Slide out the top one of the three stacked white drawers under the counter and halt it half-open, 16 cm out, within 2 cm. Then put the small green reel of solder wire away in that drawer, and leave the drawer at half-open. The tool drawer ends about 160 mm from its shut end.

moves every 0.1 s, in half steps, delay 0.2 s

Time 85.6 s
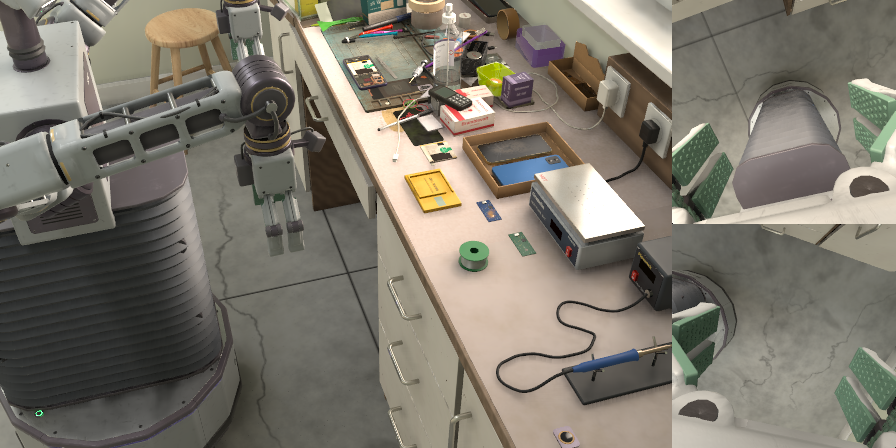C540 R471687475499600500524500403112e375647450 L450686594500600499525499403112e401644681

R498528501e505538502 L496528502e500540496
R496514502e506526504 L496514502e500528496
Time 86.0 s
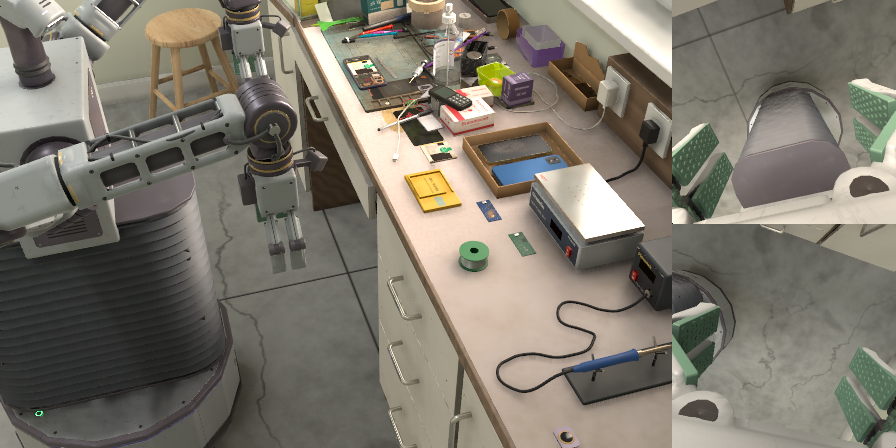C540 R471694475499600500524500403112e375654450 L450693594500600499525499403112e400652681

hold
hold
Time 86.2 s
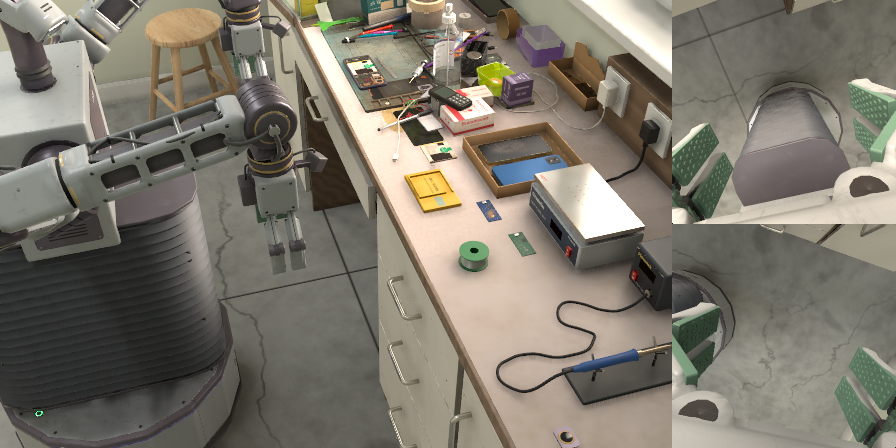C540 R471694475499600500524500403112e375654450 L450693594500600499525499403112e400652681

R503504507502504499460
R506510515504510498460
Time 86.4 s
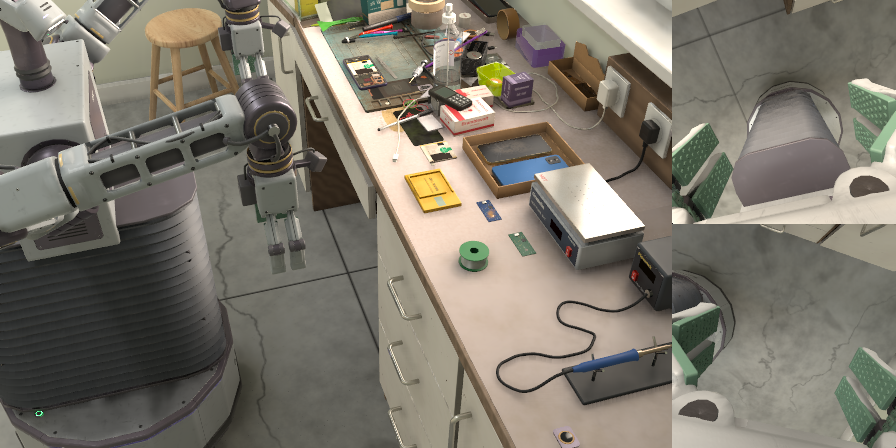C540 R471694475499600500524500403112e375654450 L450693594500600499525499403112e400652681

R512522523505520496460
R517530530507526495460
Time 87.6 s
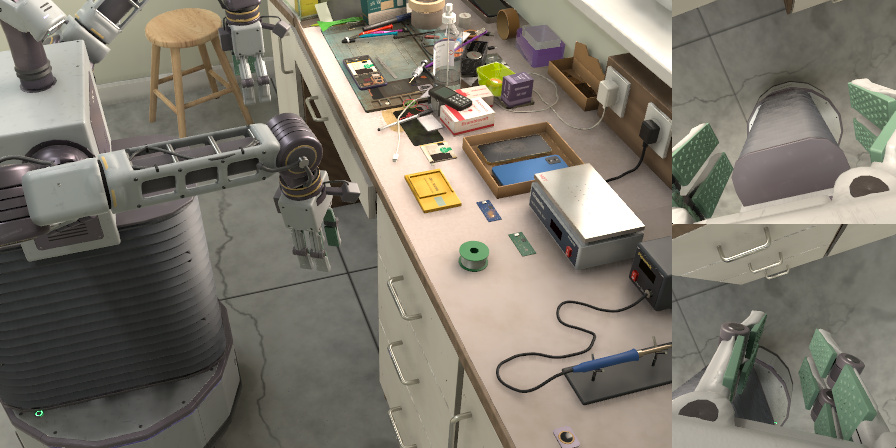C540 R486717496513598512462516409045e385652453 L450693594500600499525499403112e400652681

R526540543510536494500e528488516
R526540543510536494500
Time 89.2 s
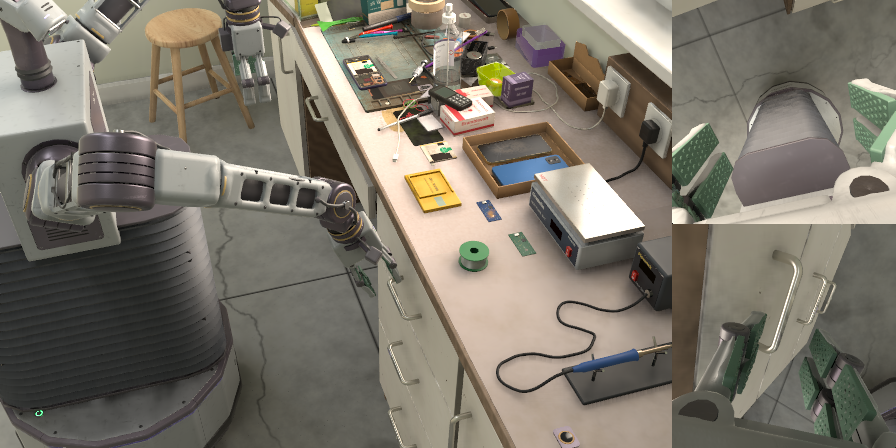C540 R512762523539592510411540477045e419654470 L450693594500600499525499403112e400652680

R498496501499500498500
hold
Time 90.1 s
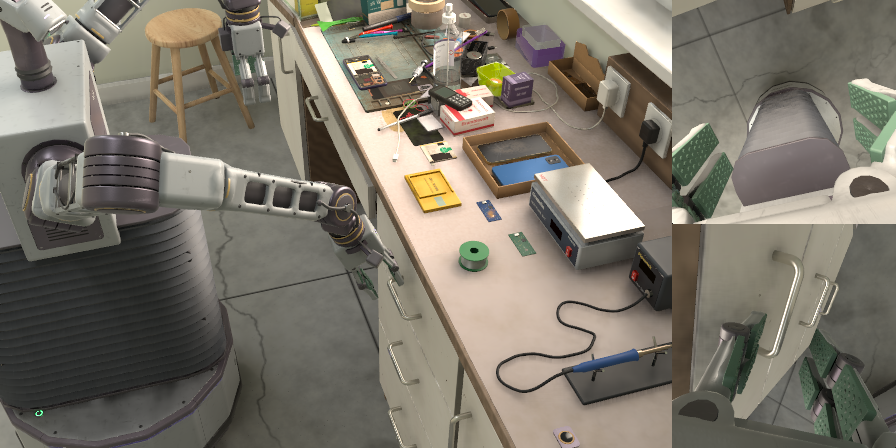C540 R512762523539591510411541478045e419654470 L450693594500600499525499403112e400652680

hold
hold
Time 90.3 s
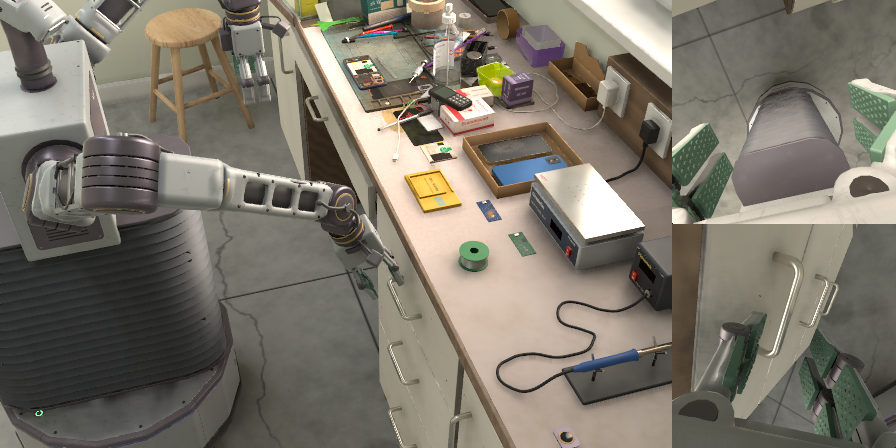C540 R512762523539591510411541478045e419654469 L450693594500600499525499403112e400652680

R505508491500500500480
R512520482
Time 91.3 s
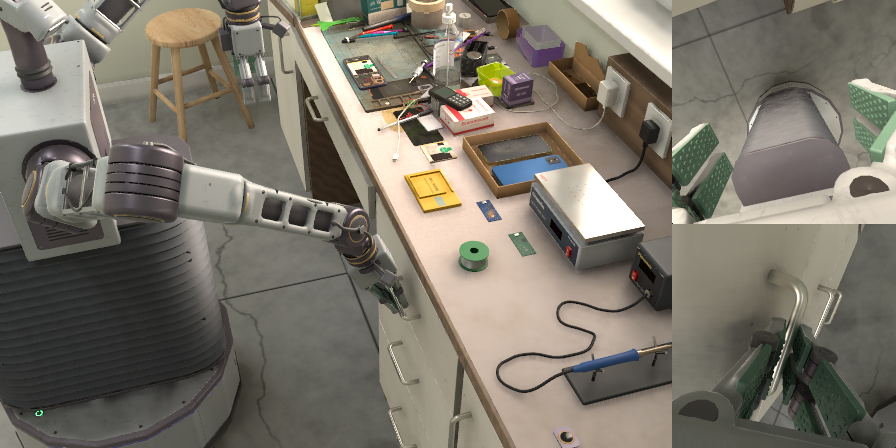C540 R518772520540591510412541476010e425660471 L450693594500600499525499403112e400652681

R484506498
R472506494
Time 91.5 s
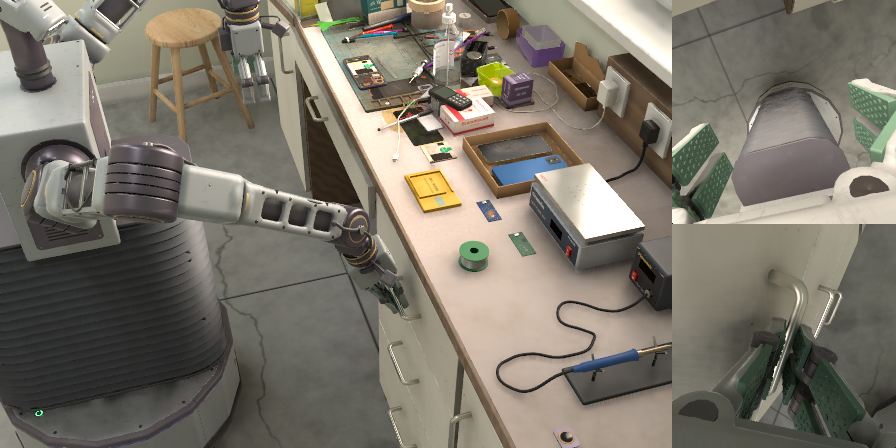C540 R518772520540591510412542476009e425660471 L450693594500600499525499403112e400652680

R454506489
R438506486
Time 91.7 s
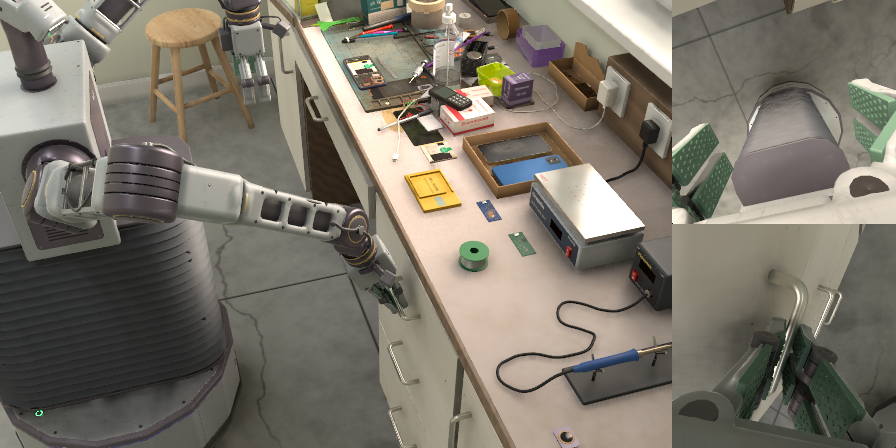C540 R517772520541591510412542476009e425659471 L450693594500600499525499403112e400652680

R429506484e470482484
R423506482e466480486
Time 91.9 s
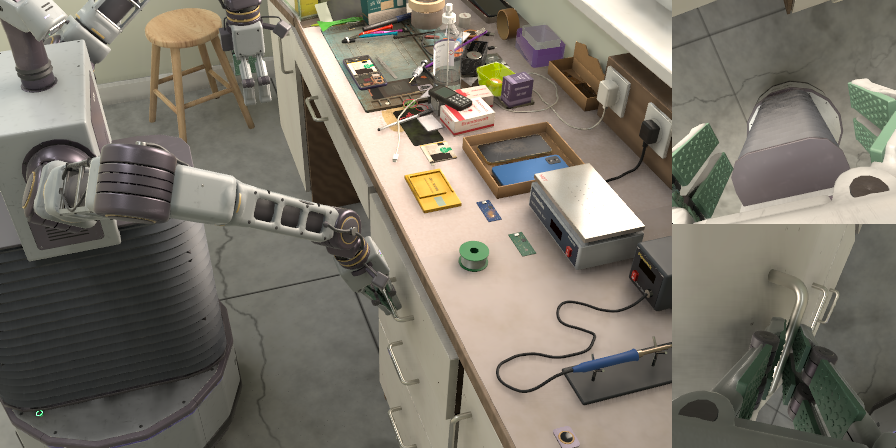C540 R511772518541591510412542476009e421657468 L450693594500600499525499403112e400652680

R421506482e462480485
R421506482e462482485
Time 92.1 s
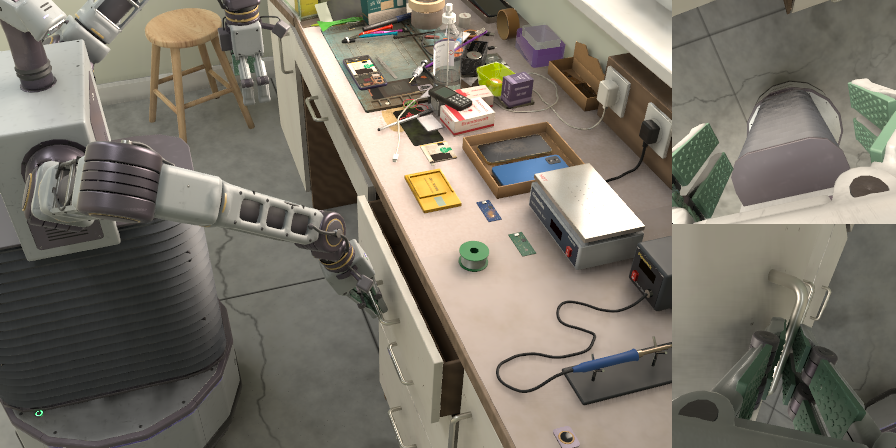C540 R504772516541591510413542476009e416654467 L450693594500600499525499403112e400652680

R421506482e459490480
R421506482e453506463
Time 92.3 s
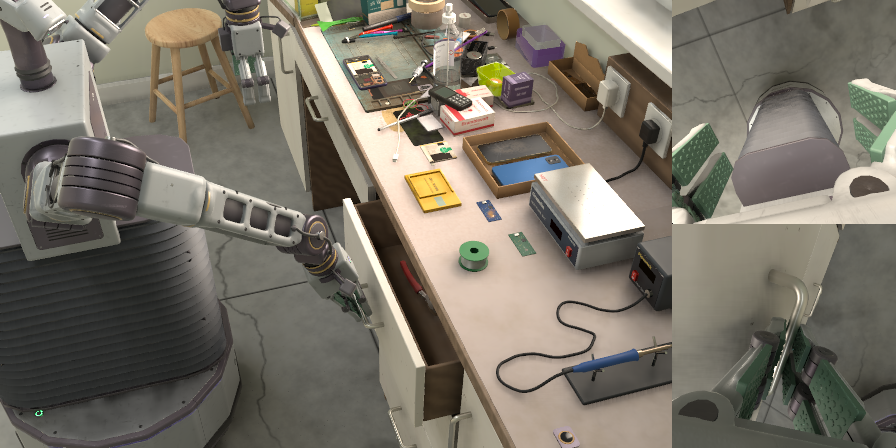C540 R496772514541591510413542476009e411652465 L450693594500600499525499403112e400652680

R431506485e458510465
R441506488e469500482
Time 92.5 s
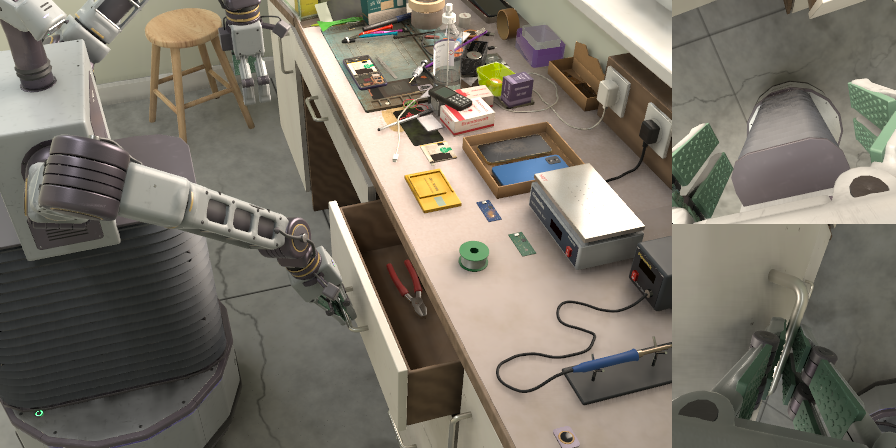C540 R489772512541591510412542476009e405651462 L450693594500600499525499403112e400652680

R453506491
R465506495
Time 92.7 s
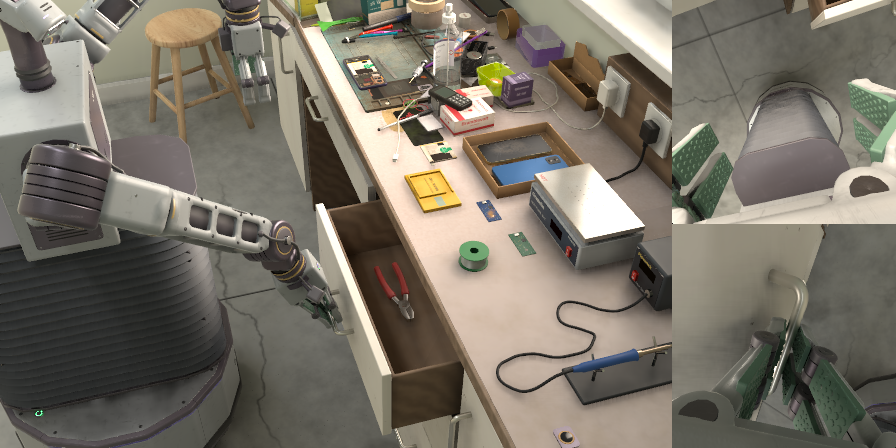C540 R483772511541591510412542476009e401651460 L450693594500600499525499403112e400652680

R480506498
hold
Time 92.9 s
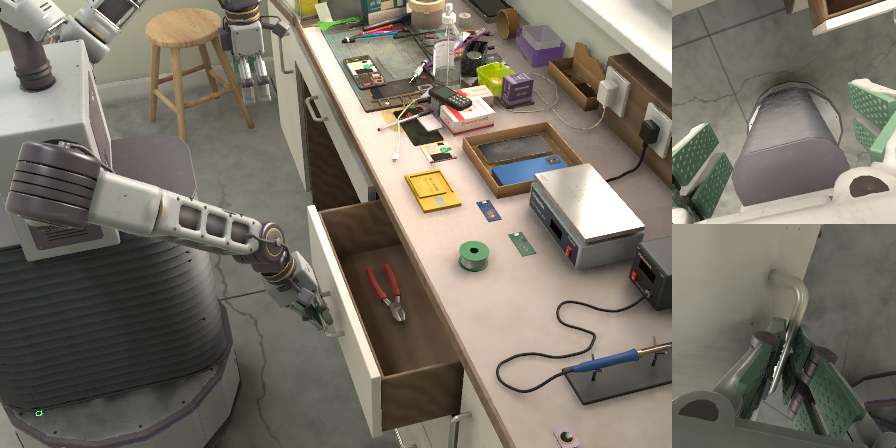C540 R480772510541591510412542477009e399650460 L450693594500600499525499403112e400652681

hold
R494506502502502504518
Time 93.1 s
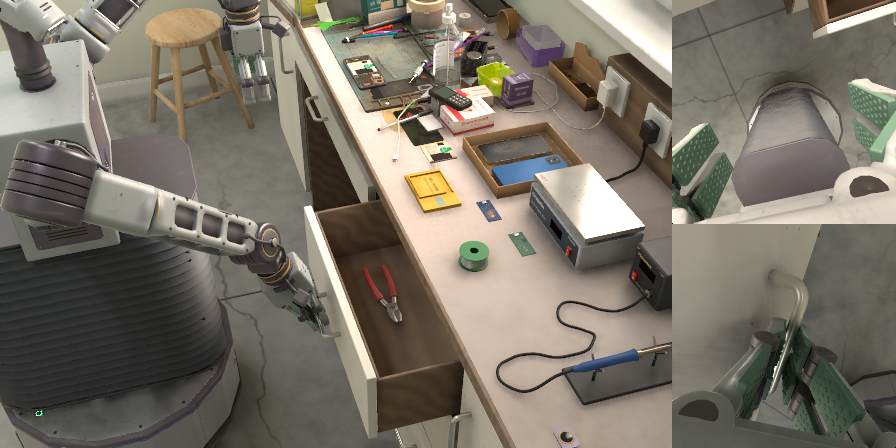C540 R479772510541591510412542477009e398650460 L450693594500600499525499403112e401652680

hold
hold
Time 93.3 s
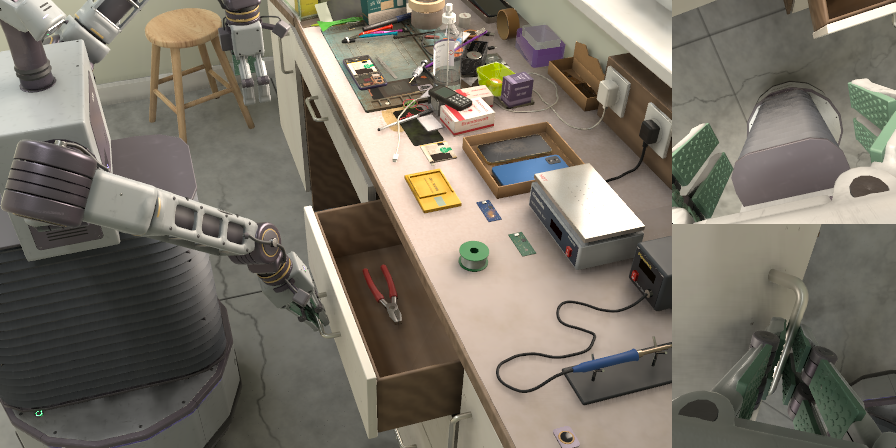C540 R479772510540591510412542476009e398650460 L450693594500600499525499403112e401652680

R496498502500502500500
R496492500
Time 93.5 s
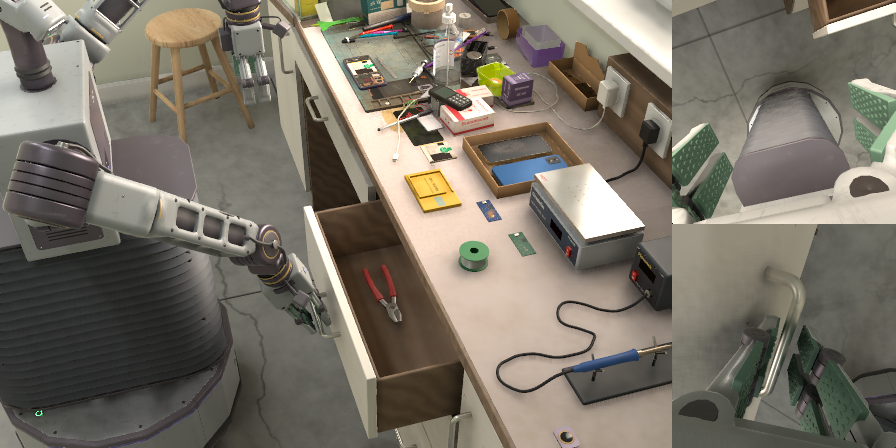C540 R479773510539591510412541477028e399650459 L450693594500600499525499403112e401652680

R491480499
R486464497e470490495
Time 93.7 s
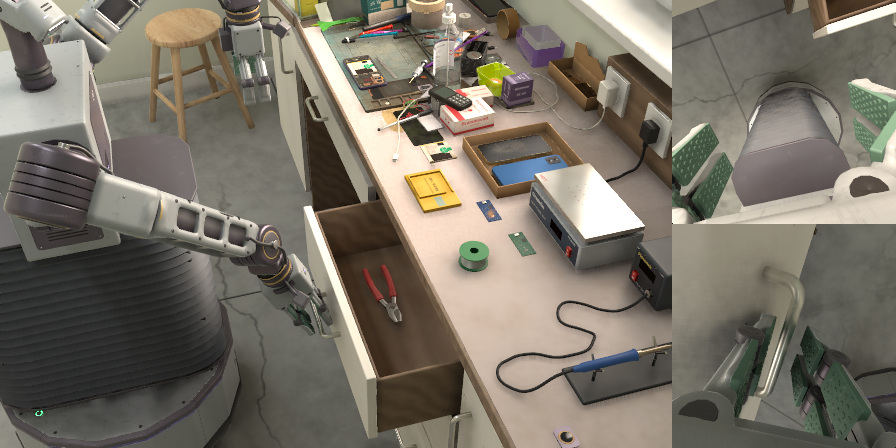C540 R479773510539591510412541477028e399650459 L450693594500600499525499403112e400652680

R483442496498498501500e449492486
R483424496494496502500e442488489
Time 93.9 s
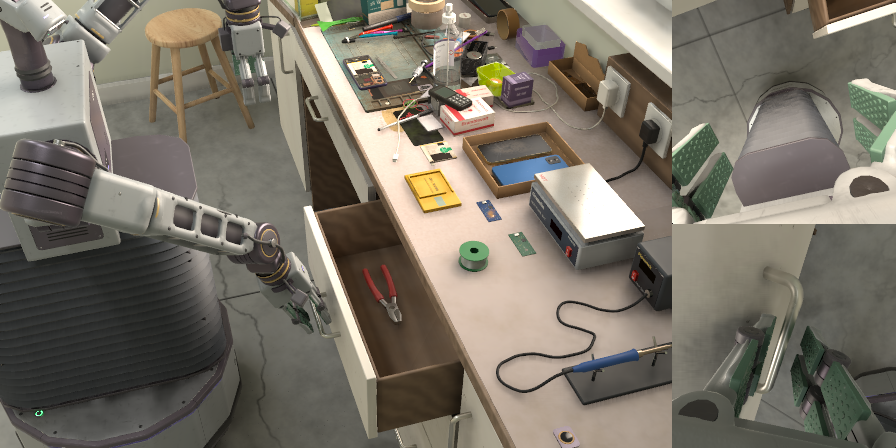C540 R477770510540591510411541478028e396648459 L450693594500600499525499403112e400652681

R493408499490492502500e446484496
R505398502486488503500e458490498
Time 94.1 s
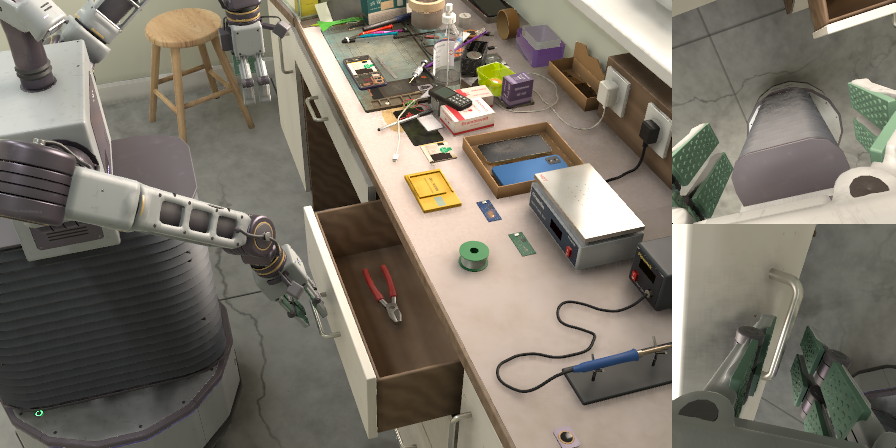C540 R476762509539592509412540476028e389647458 L450693594500600499525499403112e400652681

R518392506484486504500e472498496
R526394506485484506540e493502499
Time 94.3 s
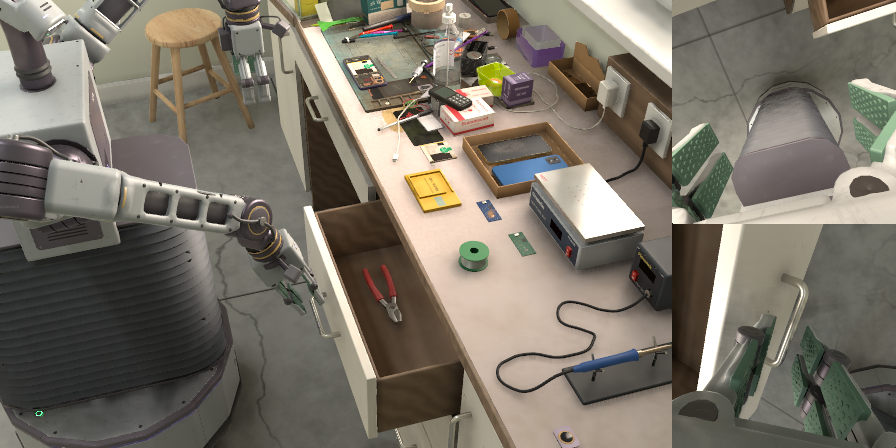C540 R476752509538592507412538471028e383645458 L450693594500600499525499403112e400652681

R542400509483482507540e521500504
R561412512483482505540
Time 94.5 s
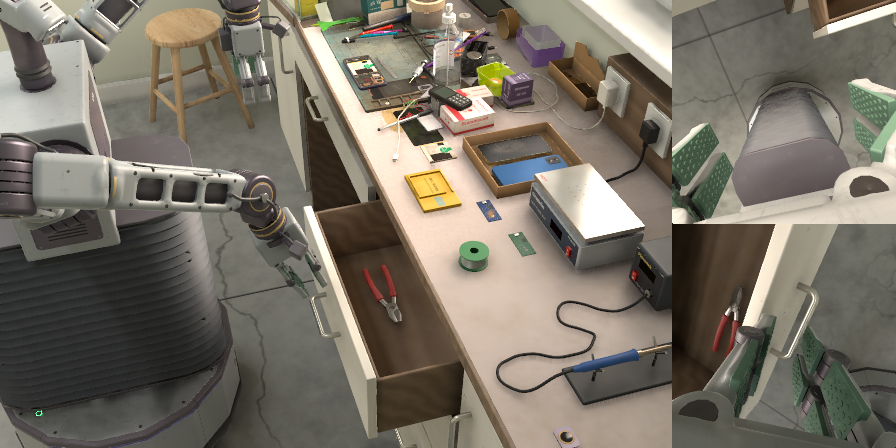C540 R478744510536593505413536466028e382646458 L450693594500600499525499403112e400652681

R574436513484484504530e575512510
R581456512486486503500e585516513
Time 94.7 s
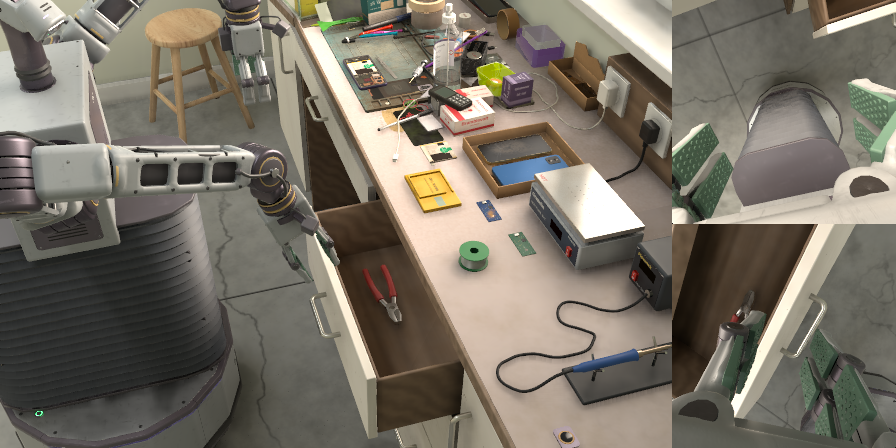C540 R485732511533594500415530457065e386645459 L450693594500600499525499403112e400652680

R582472510488488503500e585508528
R584476511488488503500
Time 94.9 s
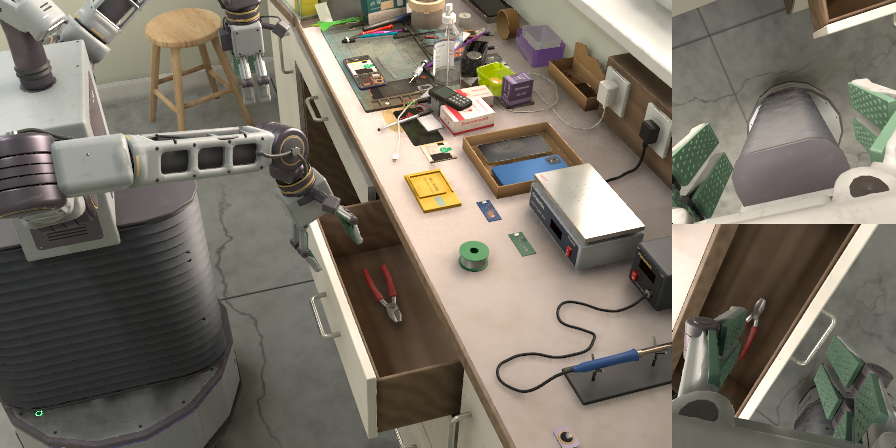C540 R491729512532595498416527452076e390646460 L450693594500600499525499403112e400652680

R586478515488488503500
R590478515487488501500
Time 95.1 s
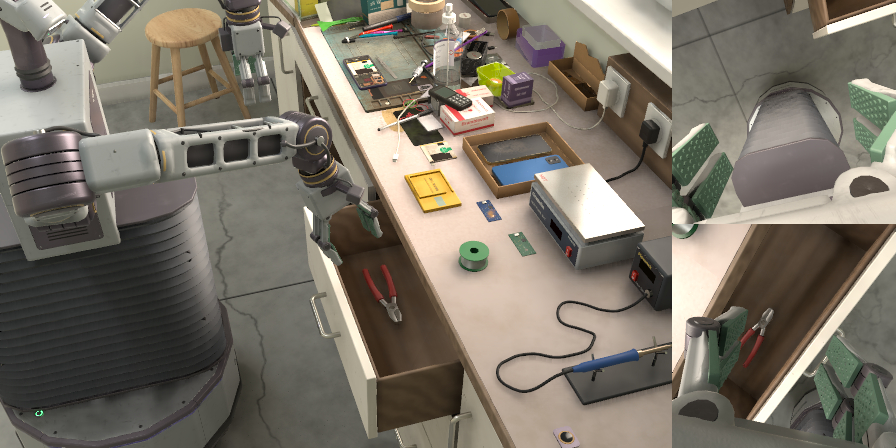C540 R502726513530595494419522446076e402646464 L450693594500600499525500403112e400652680

R597478514486486502500
R603476514486486502500
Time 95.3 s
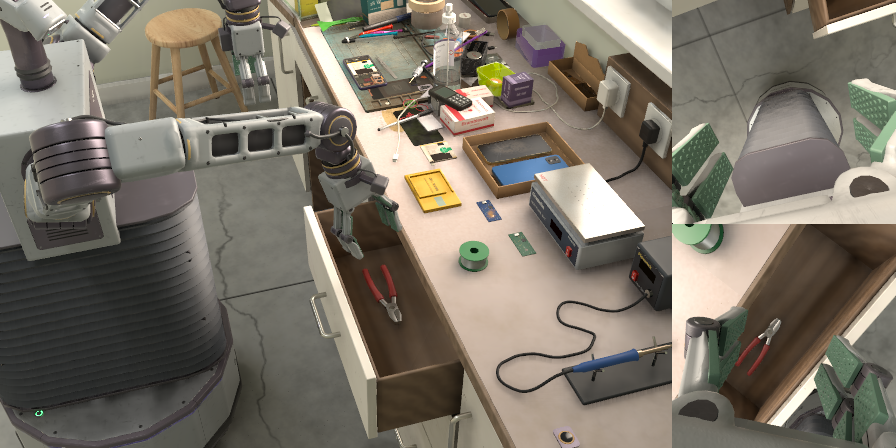C540 R509724514529596492420519443076e406646467 L450693594500600499525499403112e400652681

R605478513486486503500
R600480513486486502500
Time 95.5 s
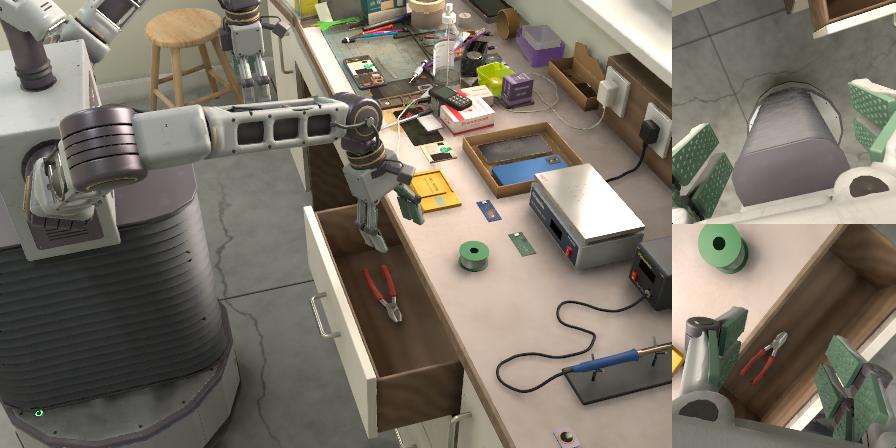C540 R523722516527595488424514437076e418646477 L450693594500600499525499403112e400652681

R594484513486486502500
R581498508487486501500e568542561
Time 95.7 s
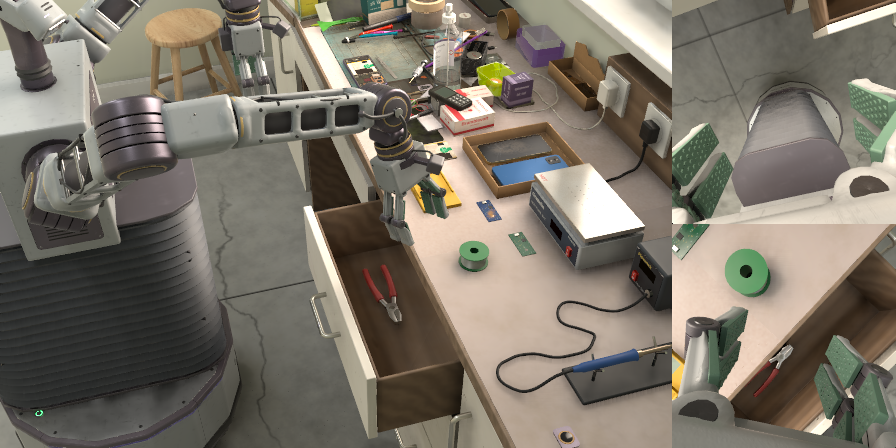C540 R531720517526595486426510434076e423647481 L450693594500600499525499403112e400652681

R566520499487486501500e562556540
R546534490489490500500e548556517
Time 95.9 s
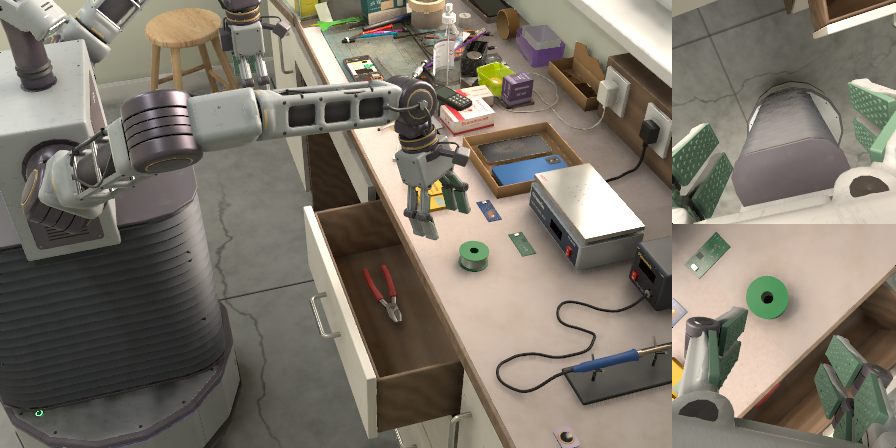C540 R542719518525595482430505428076e434652492 L450693594500600499525499403112e400652680

R526532489491494499500e533548502
R508518494e518530497
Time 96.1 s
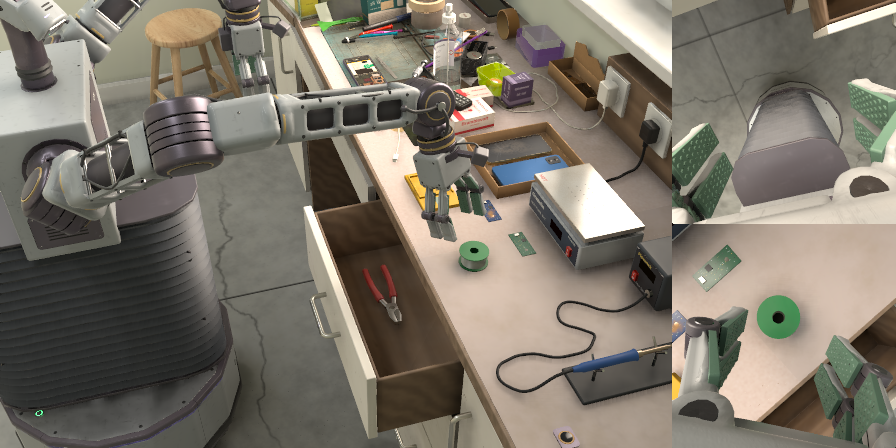C540 R547722518525595479433502426076e437655493 L450693594500600499525499403112e400652681

R499506498
R499496503499498498500
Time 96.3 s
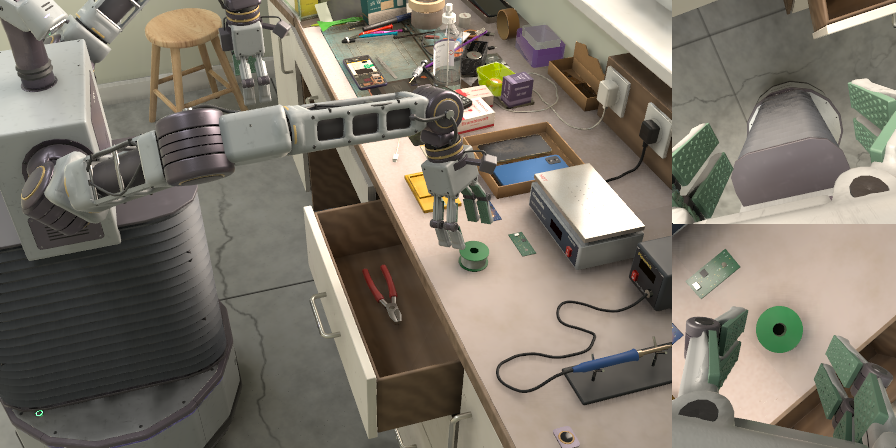C540 R549726516525594477434500425076e441661493 L450693594500600499525499403112e400652681

hold
R498496501
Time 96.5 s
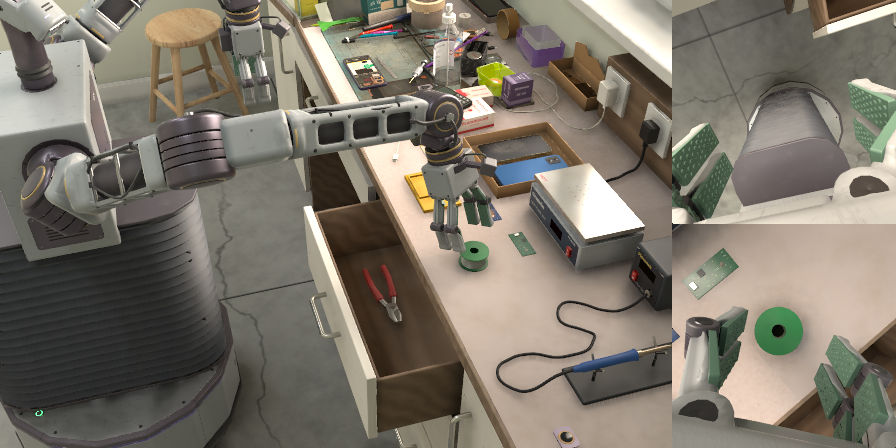C540 R549726517526594477434500425076e440661493 L450693594500600499525499403112e400652681

hold
R500504500
R506516498e514528498
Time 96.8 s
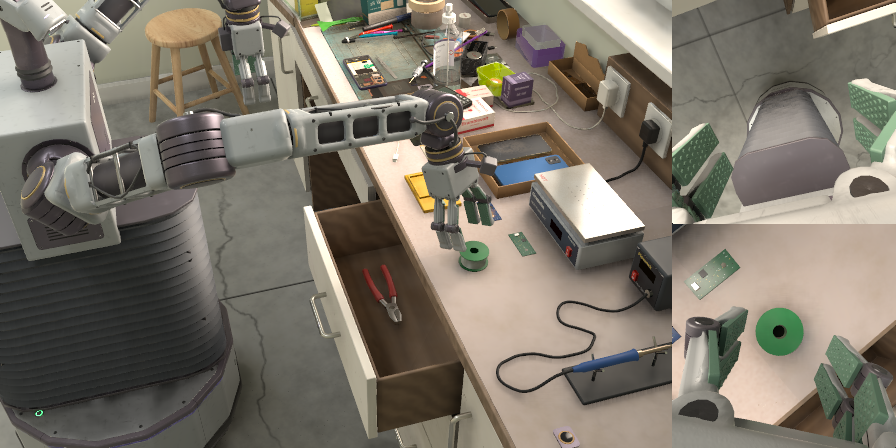C540 R549726517526594477435500424076e441661493 L450693594500600499525499403112e400652681

R511530495e519536499
R512538493e520534502
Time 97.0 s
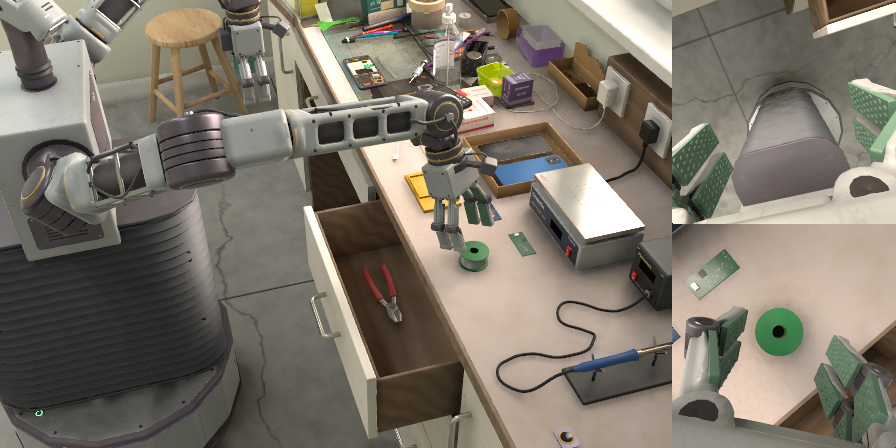C540 R550727516526594477435500424076e441663492 L450693594500600499525499403112e400652680

R511534495
R508530494500500500460
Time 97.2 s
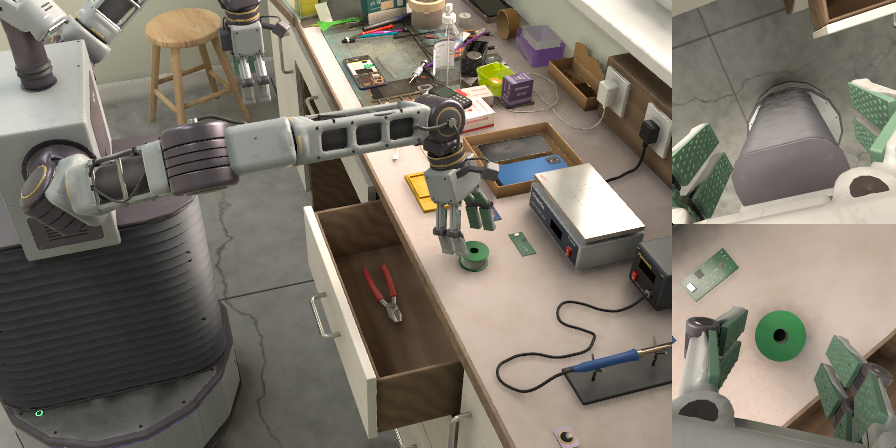C540 R551731516526594477435500424076e443666492 L450693594500600499525499403112e400652680

R505518496500500500460
R501508497500500500460
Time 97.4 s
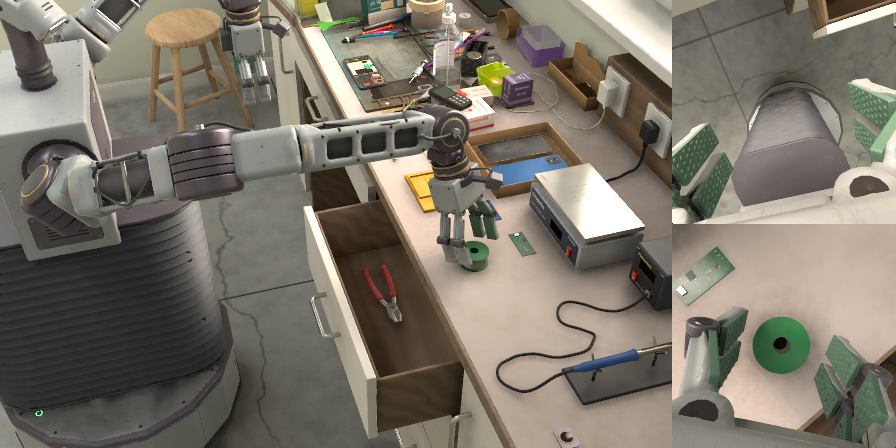C540 R553735515526594477435500424076e444668492 L450693594500600499525499403112e400652681

R498500501499500498460
R497498499499500498490
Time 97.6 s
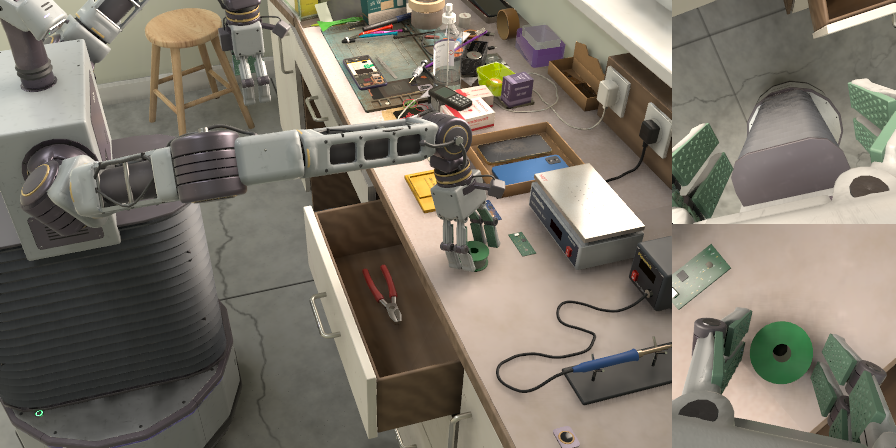C540 R553738515525594478435499424053e445669493 L450693594500600499525499403112e400652681

R497498499500500500490
R498498501500500500490
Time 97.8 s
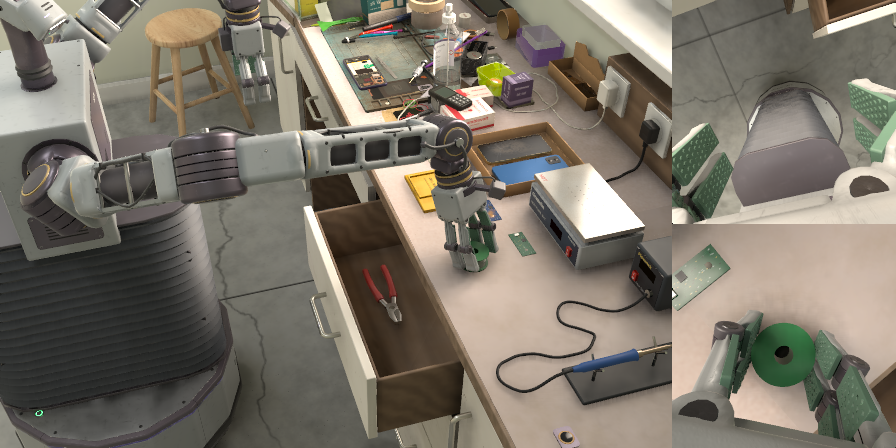C540 R553738515526594477435500424051e444668492 L450693594500600499525499403112e400652681

R496486502
R496468502
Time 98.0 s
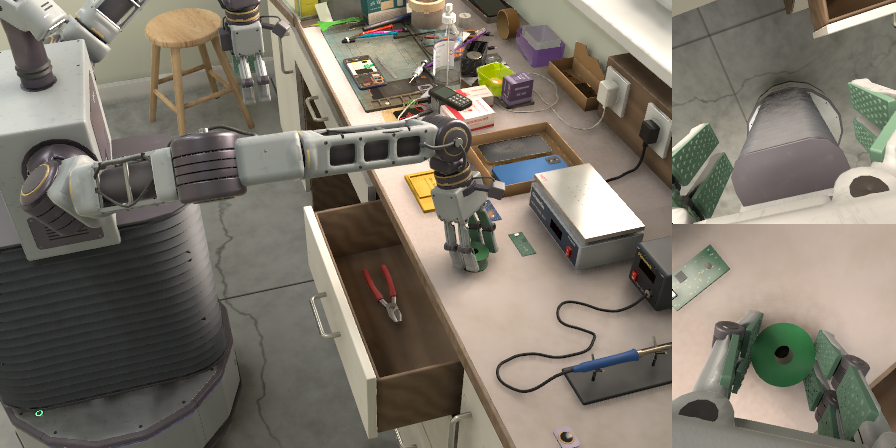C540 R553738514526594477435500424051e444668492 L450693594500600499525499403112e400652681

R491446499500504500500
R481430497500508500500
